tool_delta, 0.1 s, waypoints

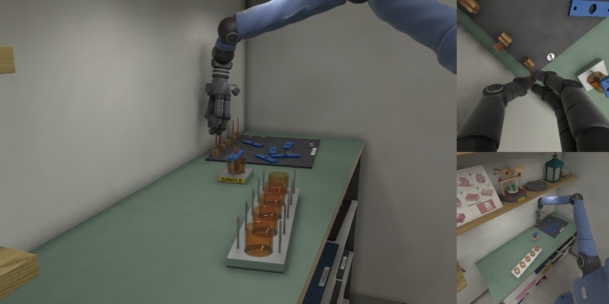R -48 308 1509, -11 97 -21, 49 -13 -86, 0, tips 0 -8 176, 15 8 178, -15 7 177. Base. Camera 415, 0 25 97, 100 0 0

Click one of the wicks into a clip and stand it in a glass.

R500508479499501499500t500501500i500499500m500499500 B500500500
